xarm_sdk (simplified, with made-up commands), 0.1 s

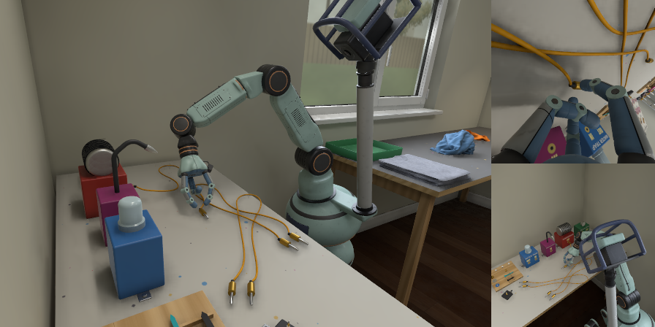R 510 66 828, 2 56 -83, 3 83 56, 31, tips 0 28 102, 18 10 146, -19 11 147. Base. Camera 833 855 1243, -50 -81 -32, -86 51 4
arm.set_servo_cartesian([509.6, 65.6, 827.5, 146.0, 0.1, 178.2])
arm.set_gripper_position(186)
arm.move_thumb(0.0, 28.2, 102.4)
arm.move_index(18.3, 10.1, 146.5)
arm.move_middle(-18.7, 10.8, 146.7)
base.move(0.0, 0.0, 0.0)

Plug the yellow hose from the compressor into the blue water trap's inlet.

arm.set_servo_cartesian([509.5, 67.0, 811.5, 146.0, 0.2, 178.1])
arm.set_gripper_position(185)
arm.move_thumb(0.0, 28.2, 101.8)
arm.move_index(18.7, 9.8, 146.3)
arm.move_middle(-18.4, 10.5, 146.0)
